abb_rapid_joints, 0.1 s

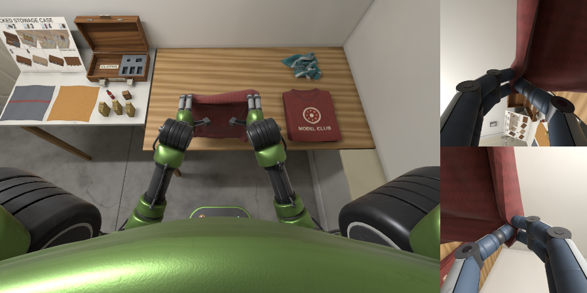R joints -24 -15 134 -14 -86 21, 513 -115 417, 97 0 -26, 26 0 97, 0, tips 0 -7 145, 12 6 146, -12 7 147. L joints -24 -15 134 -14 -86 21, 513 113 417, 97 0 -25, -25 0 -97, 0, tips 0 8 144, 12 -7 147, -12 -6 147. Torso joints 841. Base. Head 0 68. Camera 87 -1 1022, 38 0 -93, 0 -100 0
T_ROB_R: MoveAbsJ [-24.3,-14.9,133.8,-13.7,-86.5,21.1], vmax, fine, tool0;
T_ROB_R: g_MoveTo 0.0;
T_ROB_R: Set_thumb [0.0,-6.6,145.1];
T_ROB_R: Set_index [11.5,5.5,145.5];
T_ROB_R: Set_middle [-11.5,7.4,147.2];
T_ROB_L: MoveAbsJ [-24.4,-15.1,133.7,-13.6,-85.9,21.2], vmax, fine, tool0;
T_ROB_L: g_MoveTo 0.0;
T_ROB_L: Set_thumb [0.0,7.6,144.4];
T_ROB_L: Set_index [11.5,-6.9,146.7];
T_ROB_L: Set_middle [-11.5,-6.5,147.3];
Set_torso [841.0];
Set_base [0.0,0.0,0.0];
Set_head [-0.1,67.9];

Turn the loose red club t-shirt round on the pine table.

T_ROB_R: MoveAbsJ [-24.1,-14.8,133.6,-13.6,-86.4,20.9], vmax, fine, tool0;
T_ROB_R: Set_thumb [0.0,21.9,126.9];
T_ROB_R: Set_index [11.5,-15.4,134.4];
T_ROB_R: Set_middle [-11.5,-16.6,134.0];
T_ROB_L: MoveAbsJ [-24.3,-14.9,133.5,-13.6,-85.9,21.1], vmax, fine, tool0;
T_ROB_L: g_MoveTo 0.3;
T_ROB_L: Set_thumb [0.0,-20.1,127.2];
T_ROB_L: Set_index [11.5,16.5,134.0];
T_ROB_L: Set_middle [-11.5,18.4,133.7];
Set_base [-44.5,10.9,0.0];
